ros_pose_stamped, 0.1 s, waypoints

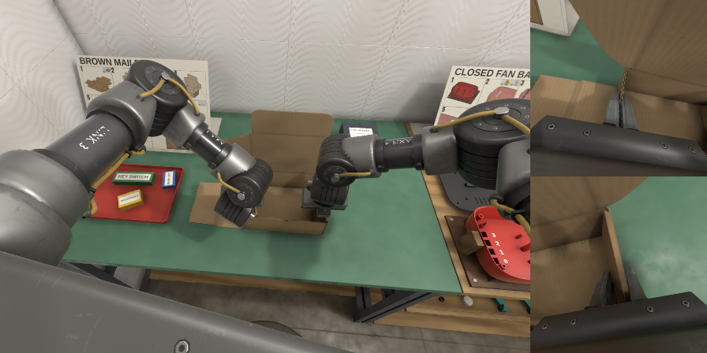R 519 -48 31, 32 -2 -95, 15 -99 7, 27. L 521 169 52, 70 11 -71, 15 -99 0, 3. Base. Head 14 54. Camera 118 17 693, 57 14 -81, 24 -97 0
right_pose: {position: {x: 0.5188, y: -0.0480, z: 0.0314}, orientation: {x: 0.984, y: 0.078, z: 0.159, w: 0.025}}
right_gripper: {position: 0.0266}
left_pose: {position: {x: 0.5210, y: 0.1694, z: 0.0518}, orientation: {x: -0.921, y: -0.069, z: -0.382, w: 0.030}}
left_gripper: {position: 0.0025}
base: {forward: 0.0000, left: 0.0000, turn_left: 0.000}
head: {pan: 0.244, tilt: 0.944}

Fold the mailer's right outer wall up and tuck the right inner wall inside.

right_pose: {position: {x: 0.5205, y: -0.0550, z: 0.0274}, orientation: {x: 0.984, y: 0.082, z: 0.159, w: 0.001}}
right_gripper: {position: 0.0146}
left_pose: {position: {x: 0.5233, y: 0.1701, z: 0.0450}, orientation: {x: -0.916, y: -0.069, z: -0.393, w: 0.031}}
left_gripper: {position: 0.0046}
base: {forward: 0.0002, left: 0.0000, turn_left: 0.001}
head: {pan: 0.240, tilt: 0.931}
